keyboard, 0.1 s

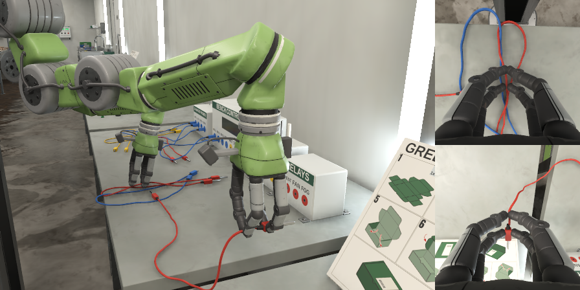R 61 286 525, 1 100 -1, -36 1 93, 0, tips 18 -6 147, 18 8 148, -18 12 146, -18 -10 146. L -237 425 1043, -24 97 -9, -35 0 94, 0, tips 18 4 147, 18 -6 148, -18 -9 148, -18 7 148. Base. Camera 454, 0 29 96, 100 0 0

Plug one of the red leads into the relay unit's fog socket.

R> a1 w3 L> f1
